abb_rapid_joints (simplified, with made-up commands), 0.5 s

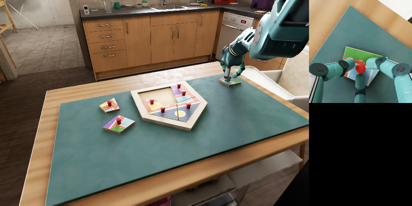R joints 41 31 50 33 -36 114, 528 -372 46, 16 -30 -94, -99 1 -16, 23, tips 0 -19 152, 18 10 152, -17 10 153. Torso joints 830. Base. Camera -10 289 436, 74 -35 -58, -44 -90 -1
MoveAbsJ [41.4,30.6,50.0,33.3,-35.6,114.4], v10, fine, tool0;
g_MoveTo 23.3;
Set_thumb [0.0,-19.5,152.4];
Set_index [17.7,10.2,152.4];
Set_middle [-17.3,10.0,152.8];
Set_torso [830.2];
Set_base [0.0,0.0,0.0];

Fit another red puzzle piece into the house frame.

MoveAbsJ [41.4,31.3,46.8,35.3,-33.6,112.1], v30, fine, tool0;
g_MoveTo 0.0;
Set_thumb [0.0,-14.2,152.0];
Set_index [11.7,7.1,152.4];
Set_middle [-10.0,5.5,151.1];
Set_base [-0.2,0.0,0.0];
